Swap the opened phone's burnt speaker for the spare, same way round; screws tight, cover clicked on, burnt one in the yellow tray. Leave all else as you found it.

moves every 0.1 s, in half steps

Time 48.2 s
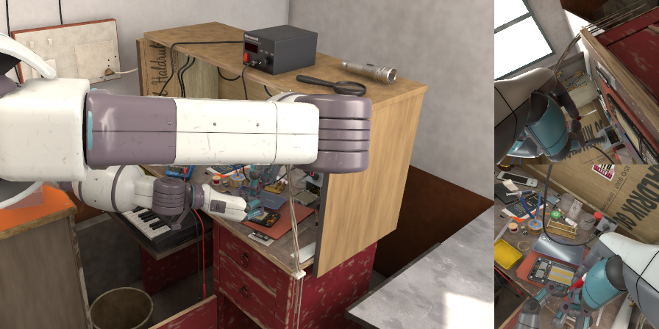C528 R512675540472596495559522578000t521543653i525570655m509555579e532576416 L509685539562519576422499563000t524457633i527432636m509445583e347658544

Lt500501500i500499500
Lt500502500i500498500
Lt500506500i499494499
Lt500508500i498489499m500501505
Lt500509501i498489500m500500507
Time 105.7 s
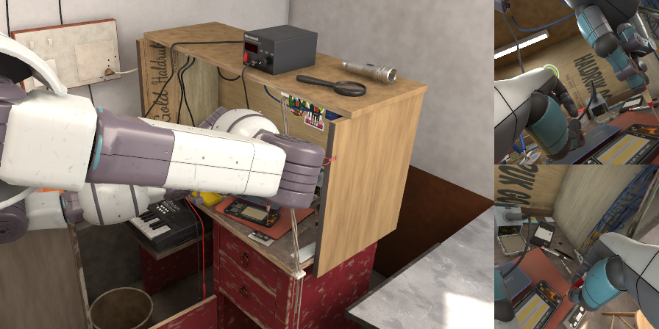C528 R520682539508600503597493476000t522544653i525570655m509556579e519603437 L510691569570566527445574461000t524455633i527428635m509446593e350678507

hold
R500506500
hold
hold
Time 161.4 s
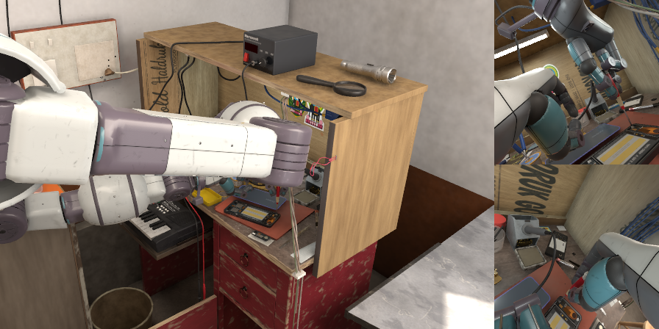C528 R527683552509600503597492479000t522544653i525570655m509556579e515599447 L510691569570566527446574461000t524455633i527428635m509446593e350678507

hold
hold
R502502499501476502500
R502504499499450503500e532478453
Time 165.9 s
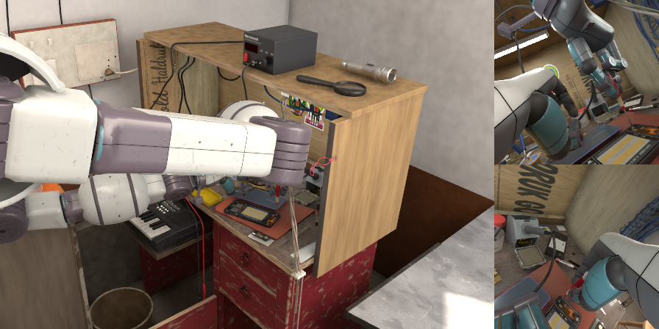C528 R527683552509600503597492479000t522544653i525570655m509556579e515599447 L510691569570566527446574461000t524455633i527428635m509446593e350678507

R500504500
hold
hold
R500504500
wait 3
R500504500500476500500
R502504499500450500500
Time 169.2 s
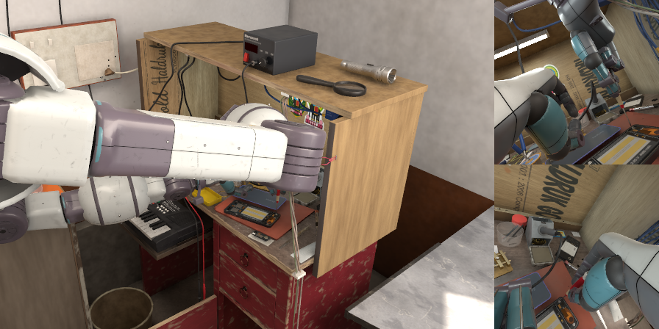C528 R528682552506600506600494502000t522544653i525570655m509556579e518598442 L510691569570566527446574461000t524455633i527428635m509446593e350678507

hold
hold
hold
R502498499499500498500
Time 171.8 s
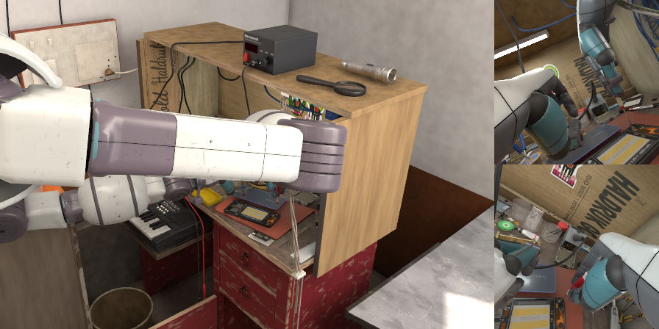C528 R528683553504600507577492563000t521544653i525570655m509556579e526591427 L509692569570566527445574461000t524455633i527428635m509446593e350678507

R504504502502404503500e528452448
R504504502502418503500
R503504501501432504500
R503506501501442504500e503438515
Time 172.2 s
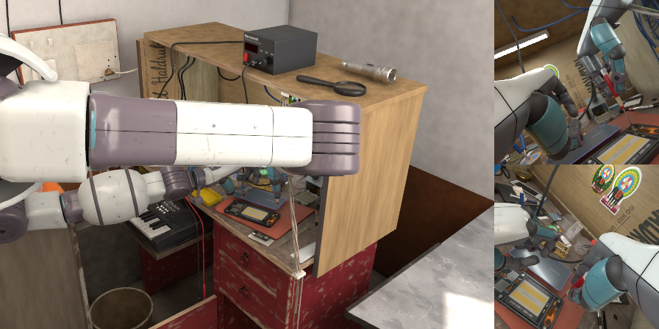C528 R528683553500600507537493593000t521544653i525570655m509556579e530581422 L509692569570566527445574461000t524455633i527428635m509446593e350678507

R504502502502462503500
R503500501
R500498500
R502490499
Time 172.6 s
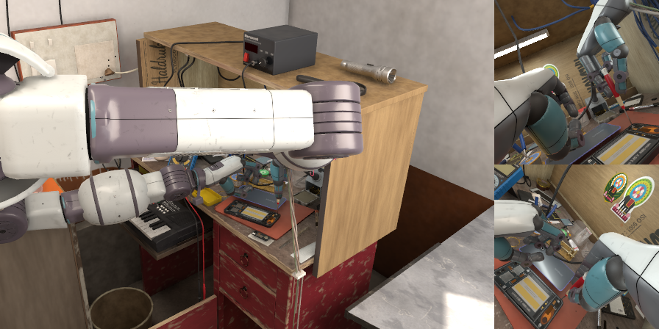C528 R529682553498600508522493597000t521544653i525570655m509556579e530575424 L510692569570566527445574461000t524455633i527428635m509446593e350678507

R497492499500516500500
R496498498500538500500
R496500498500552500500e498556482
R500496500502558499500
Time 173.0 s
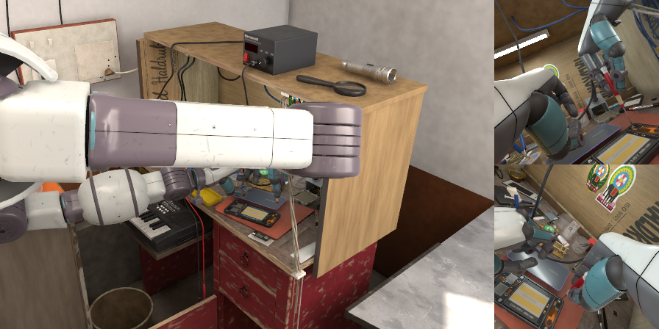C528 R529681553499600508546493588000t521544653i525570655m509556579e530581421 L510691569570566527445574461000t524455633i527428635m509446593e350678507

R497496499502574499500e486546516
R496502498501594497500
R494500499499608496500e466548572
R493500500498612497500
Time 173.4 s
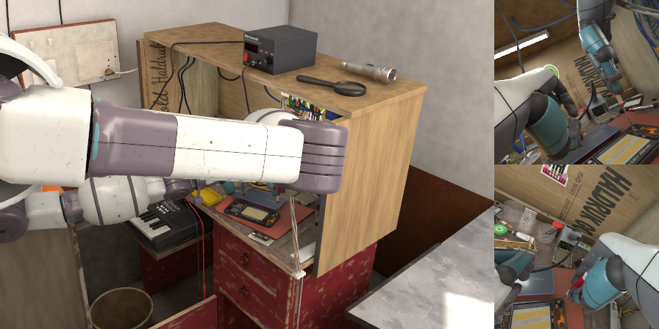C528 R528682552503600508591494541000t521544653i525570655m509556579e527591427 L510692569570566527445574461000t524455633i527428635m509446593e350678507

R496500501498614497500e443542606
R496502501498610497500 L500500500
R496502501497576495500
R494504499495536496500e472512545
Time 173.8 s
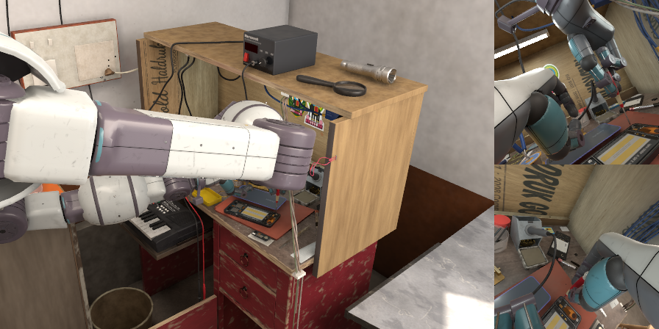C528 R528682552507600504598494480000t521544653i525570655m509556579e516600445 L509692569570566527445574461000t524455633i527428635m509446593e350678507

hold
hold
hold
hold
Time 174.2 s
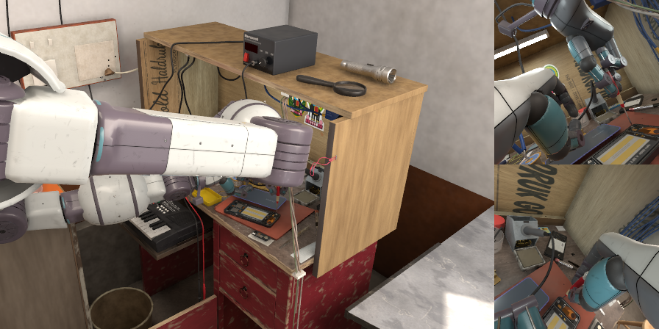C528 R528682551508600503597492479000t521544653i525570655m509556579e515599447 L510691569570566527445574461000t524455633i527428635m509446593e350678507

R501504502
hold
R503506501
hold
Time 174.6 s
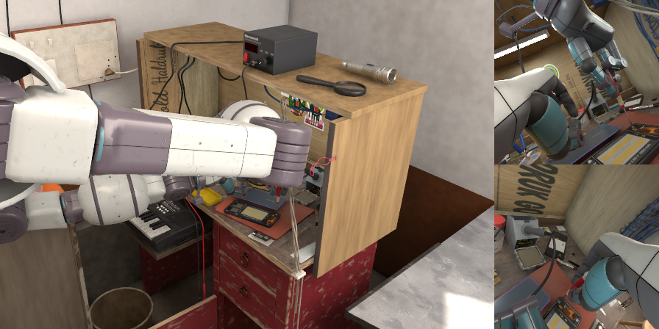C528 R528683552508600503597492479000t521544653i525570655m509556579e515599447 L510692569570566527445574461000t524455633i527428635m509446593e350678507

R500504500
R498504501
hold
R500504500
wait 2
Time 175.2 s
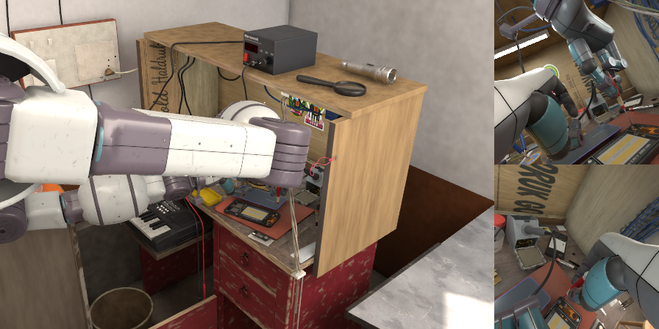C528 R528683552508600503597492479000t521544653i525570655m509556579e514600447 L509692569570566527445574461000t524455633i527428635m509446593e350678507

hold
hold
L502498499
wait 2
Rt503513496
L501500502
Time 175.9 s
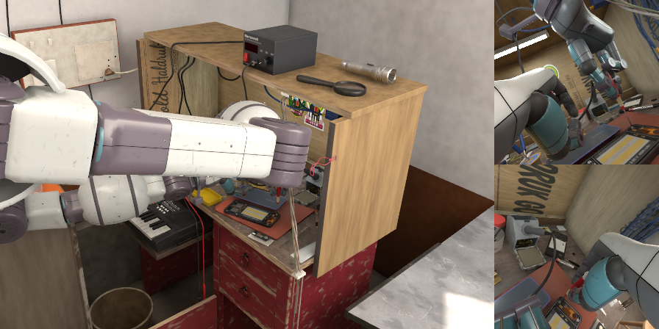C528 R528683552508600503597492479000t521544653i525570655m509556579e515600447 L510691569570566527445574461000t524455633i527428635m509446593e350678507

R500504500500496500500
R500504500500476500500
R502504499500450500500e532480453
R503504498501426502500
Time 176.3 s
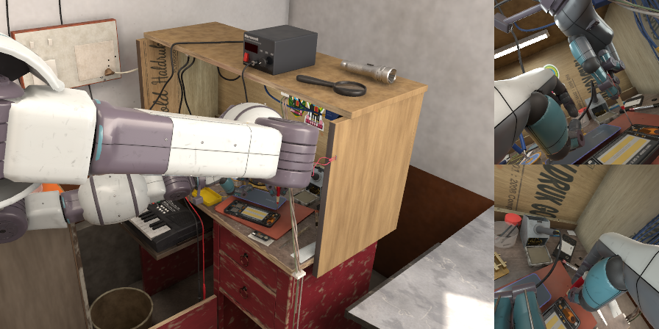C528 R528683552508600504600492501000t522544653i525570655m509556579e517598443 L510691569570566527446574461000t524455633i527428635m509446593e350678507

R503504498501410502500e553464416
R503504498499404503500
R502504499499402503500e544462417
R503504501502400503500e535460425
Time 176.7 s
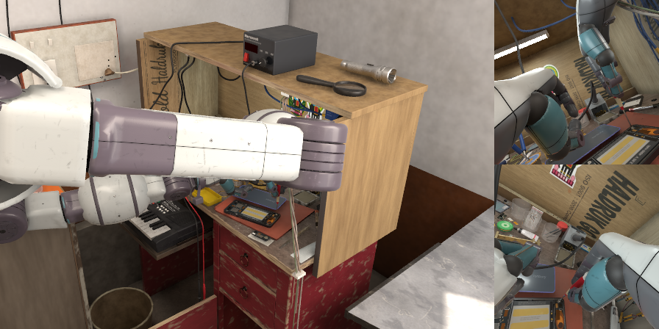C528 R528683552505600506583492556000t522544653i525570655m509556579e527590428 L510691569570566527445574461000t524455633i527428635m509446593e350678508

R503506501502402503500
R503506501502416503500e518452472
R503506501502432506500
R503506501501444504500
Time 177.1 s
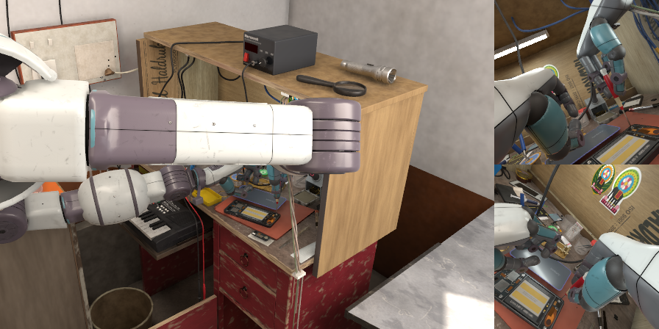C528 R528683553499600508533493594000t522544653i525570655m509556579e530580422 L510691569570566527445574461000t524455633i527428635m509446593e350678507

R506504501502462503500
hold
hold
hold
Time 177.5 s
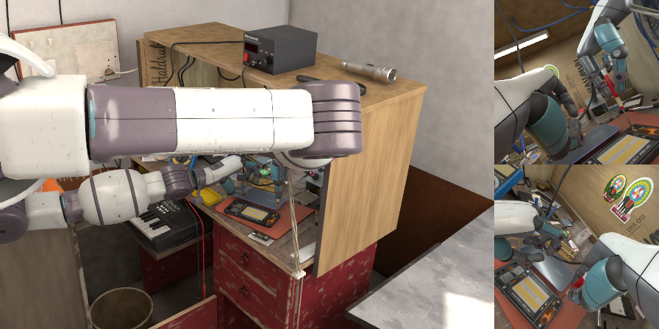C528 R529682553497600509522492597000t522544653i525570655m509556579e530574424 L510691569570566527446574461000t524455633i527428635m509446593e350678507

R500500500
R497496499498502501500
R497496499498522501500
R497496499500542500500
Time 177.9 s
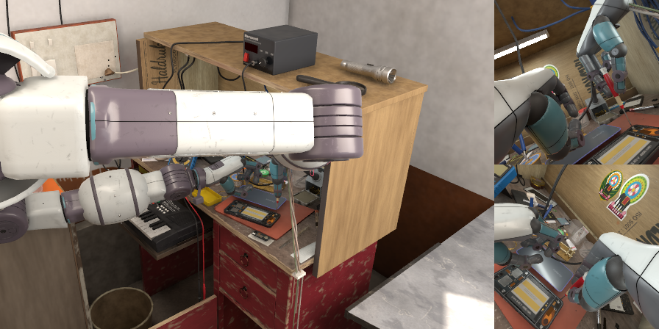C528 R528682553497600508531493595000t522544653i525570655m509556579e531575423 L510691569570566527446574461000t524455633i527428635m509446593e350678507

R498500497501554497500e496556483
R499498498501562497500
R497498499501582497500e484548523
R494504499501600497500
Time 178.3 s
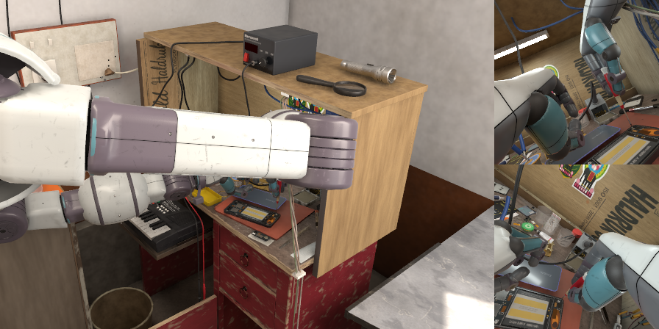C528 R528682552501600508573493568000t522544653i525570655m509556579e529586422 L510691569570566527445574461000t524455633i527428635m509446593e350678507

R496500501501610497500e463548579
R496498501499612496500
R496500501498612497500e439540609
R494506499496602498500
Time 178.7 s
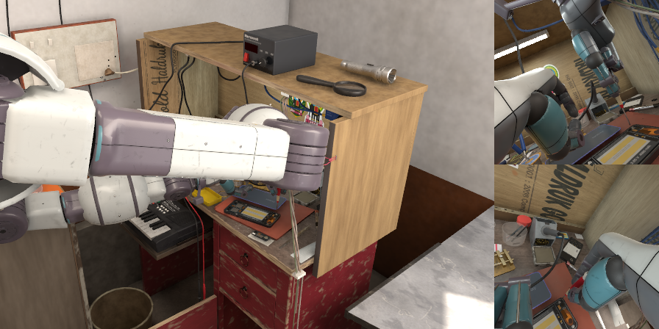C528 R528682552506600506600494498000t522544653i525570655m509556579e521596438 L510691569570566527446574461000t524455633i527428635m509446593e350678507

R496502501495564496500
R494504499495526496500
R499500498
hold
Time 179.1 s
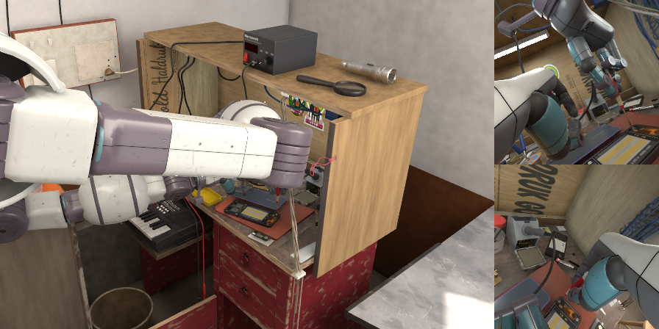C528 R528682552508600503597493479000t522544653i525570655m509556579e515600447 L510691569570566527446574461000t524455633i527428635m509446593e350678507

hold
hold
R503500501 L498502501
R503500501
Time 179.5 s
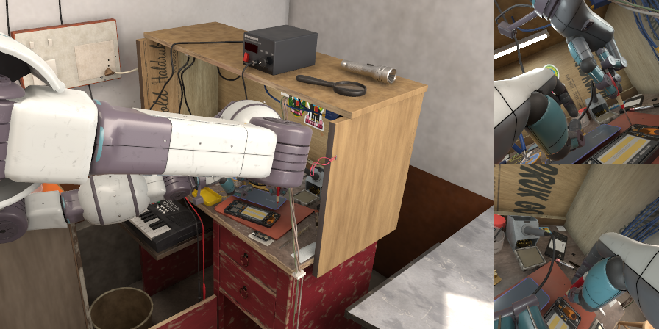C528 R528682552509600503597492479000t522544653i525570655m509556579e515599447 L510691569570566527445574461000t524455633i527428635m509446593e350678507

hold
hold
hold
R499500498
R496500498
